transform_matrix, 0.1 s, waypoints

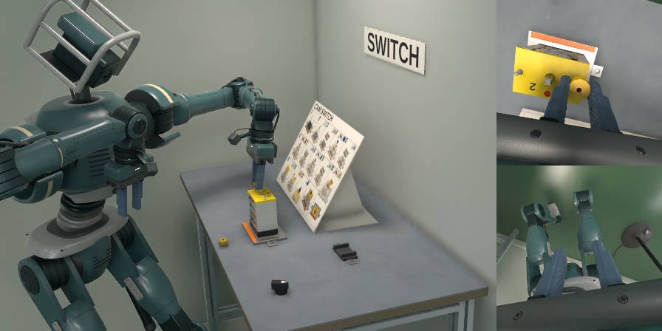R 276 -120 1023, -17 -1 -99, 0 -100 1, 33. L 333 303 936, -9 -12 -99, -77 64 -1, 24. Base. Camera 1269 -997 1586, -56 75 -35, 82 57 -7
right matrix: 0.985 0.001 -0.170 0.276 0.000 -1.000 -0.005 -0.120 -0.170 0.005 -0.985 1.023; gripper: 0.033
left matrix: -0.631 -0.770 -0.092 0.333 -0.761 0.638 -0.122 0.303 0.153 -0.008 -0.988 0.936; gripper: 0.024
base: 0.000 0.000 0.000

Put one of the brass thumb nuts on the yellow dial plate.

right matrix: 0.985 0.001 -0.170 0.277 0.000 -1.000 -0.006 -0.120 -0.170 0.006 -0.985 1.022
left matrix: -0.632 -0.768 -0.100 0.333 -0.760 0.640 -0.113 0.303 0.151 0.005 -0.988 0.935; gripper: 0.032
